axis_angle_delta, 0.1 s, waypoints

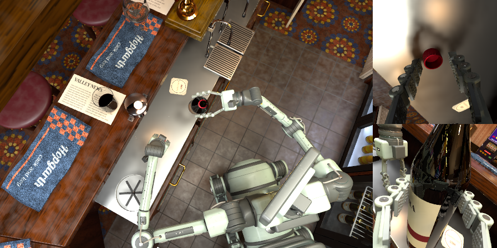R 544 222 216, 15 97 -17, 96 -10 27, 71. L 479 413 33, 34 -10 -94, 69 71 17, 48. Camera 224 349 1273, 23 -6 -97, -27 -96 -1

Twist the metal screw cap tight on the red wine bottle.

right position: -0.1 0.0 0.2; rotation: 0.34 -0.74 -0.57 0.3; gripper: 6.2
left position: -0.1 0.0 0.0; rotation: -0.70 -0.59 0.40 8.6
